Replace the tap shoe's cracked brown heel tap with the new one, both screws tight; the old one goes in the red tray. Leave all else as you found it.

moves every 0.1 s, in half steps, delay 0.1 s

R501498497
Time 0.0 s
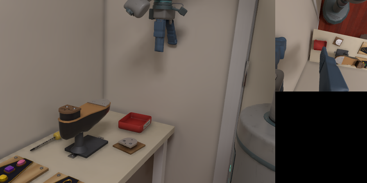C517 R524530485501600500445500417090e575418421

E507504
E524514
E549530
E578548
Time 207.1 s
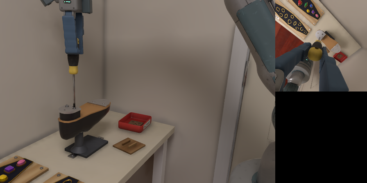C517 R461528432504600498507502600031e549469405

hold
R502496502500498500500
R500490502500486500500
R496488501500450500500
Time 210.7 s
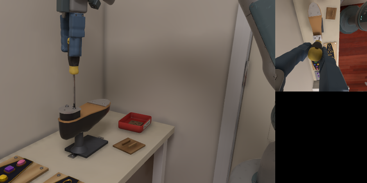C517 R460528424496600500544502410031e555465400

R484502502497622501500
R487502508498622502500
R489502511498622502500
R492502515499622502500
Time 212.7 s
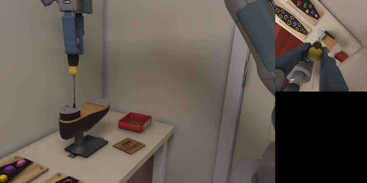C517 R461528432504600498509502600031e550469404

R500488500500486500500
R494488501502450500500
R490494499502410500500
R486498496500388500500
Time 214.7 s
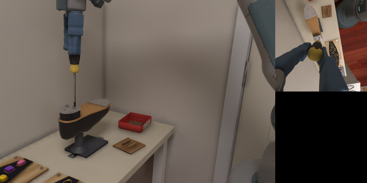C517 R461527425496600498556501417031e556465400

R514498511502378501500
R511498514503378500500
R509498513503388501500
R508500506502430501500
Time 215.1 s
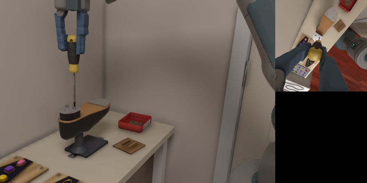C517 R464527428499600495600501501031e555465402

R506502502500474502500
R504504498
R502506498500508500500
R500504492500550500500
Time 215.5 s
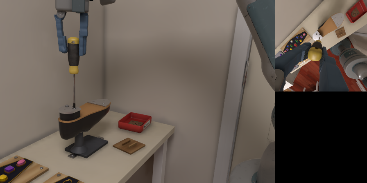C517 R464528428499600495599502512031e556465402

R496504486500594500500
R492502485498616498500
R488502489497622499500
R486502492497622499500
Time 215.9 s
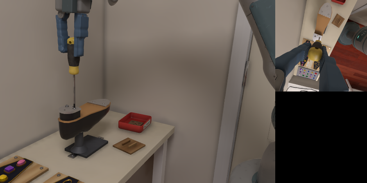C517 R462528425497600497585501447031e556464401

R486502494499622501500
R486502500499622502500
R483502504497622501500
R484502510498622502500
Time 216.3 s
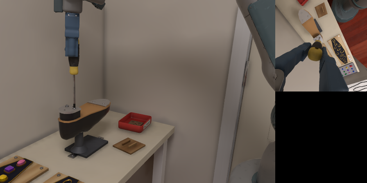C517 R459528424496600501512502401031e555465400

R487502511498622502500
R492502515499622502500
R493502517499622503500
R497502518500622500500
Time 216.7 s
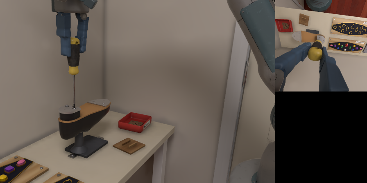C517 R456528427498600503430501429031e550468401

R501502518500620500500
R507502518502622501500
R511502518502622502500
R515502515500622500500
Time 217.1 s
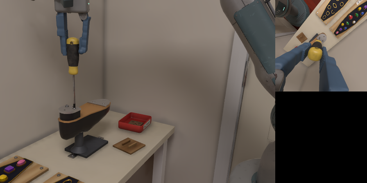C517 R456528430502600504401501510031e547470403

R516502515500622500500
R519502510502622499500
R521502506501622499500
R520502502501622498500
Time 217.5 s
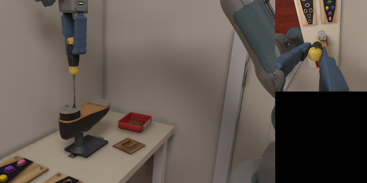C517 R459528433504600500446502584031e547470404

R518502499501614498500
R510502498500572498500
hold
hold
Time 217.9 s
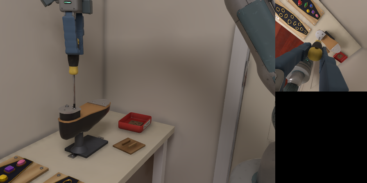C517 R461528432504600498507502600031e549469405

R502502500500502500500
hold
hold
R502494500500496500500
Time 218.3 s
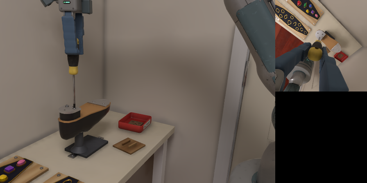C517 R461528432504600498508502600031e549469405

R500488500502486500500
R496488499502450500500
R490492499500410500500
R486496498500388502500
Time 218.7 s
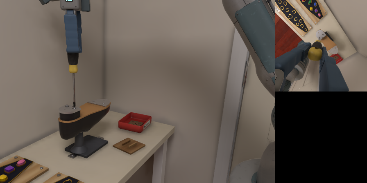C517 R460527432505600500482501598031e548469404

R487498495500382502500
R491496491499380502500
R493496489499380502500
R496496488498380501500
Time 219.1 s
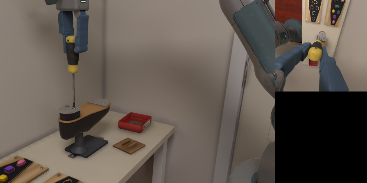C517 R457527431503600503408501539031e547470403

R498496486501380502500
R501496484500380502500
R505496484500380500500
R510498486500380500500
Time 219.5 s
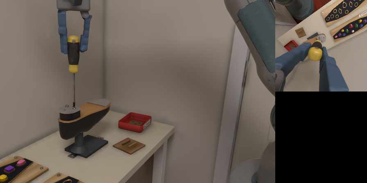C517 R456527428499600504407500463031e549469401

R511498488500380500500
R515496489501380499500
R517496493502380499500
R518496496500380500500
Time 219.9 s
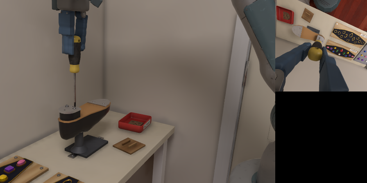C517 R458527425496600502471501404031e552466400

R518498498500380500500
R518498503502380500500
R517496505502380501500
R518496509502380501500
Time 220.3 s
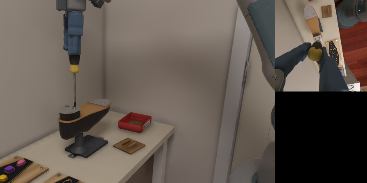C517 R461527425496600497565500424031e556465401

R514498511502380501500
R513498513501380502500
R509498513503388501500
R506500507502428501500
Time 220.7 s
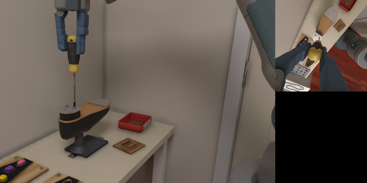C517 R464527428499600495600501500031e555465402

R504502502
R504504498500496502500
R504506496500508502500
R500504492500548500500
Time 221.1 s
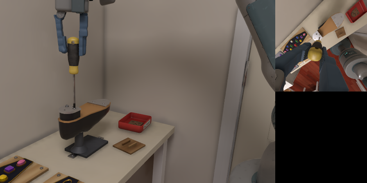C517 R464528428499600495599502512031e555465402

R496502486500594500500
R492502485498618498500
R490502489497622499500
R486502492497622499500
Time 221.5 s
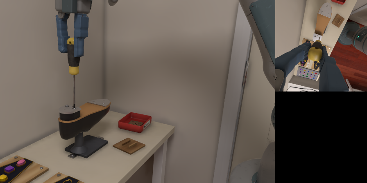C517 R462528425496600497585502447031e556464401

R485502495497622500500
R484502499497622501500
R485502505499622502500
R486502508498622502500
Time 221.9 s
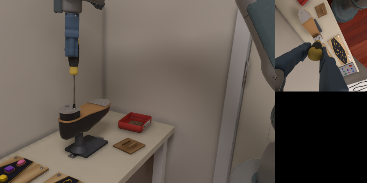C517 R459528424496600501512501401031e554465400

R489502513498622502500
R491502515500622500500
R493502517500622500500
R497502518500622500500
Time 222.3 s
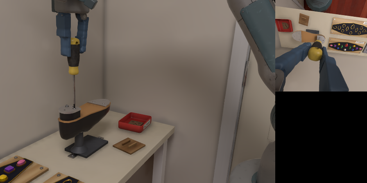C517 R456528427498600503430501429031e550468401

R503502520500622503500
R507502518501622503500
R511502518502622500500
R512502516500622500500
